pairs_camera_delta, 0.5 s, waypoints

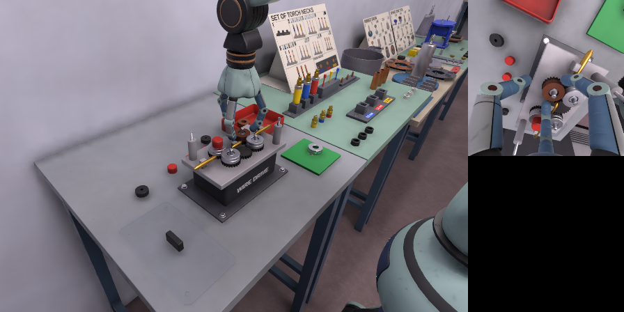R 9 -69 686, -3 81 59, 64 47 -61, 55, tips 0 -35 147, 31 18 147, -31 18 147. Base. Camera 467, 3 -81 -59

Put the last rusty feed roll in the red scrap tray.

position x=+0 y=+0 z=+0 grip=-24 thumb thumb_x=+0 thumb_y=+0 thumb_z=-1 index index_x=-14 index_y=-7 index_z=+4 middle middle_x=+13 middle_y=-7 middle_z=+4 | base forward=+0 left=+0 turn_left=+0.0
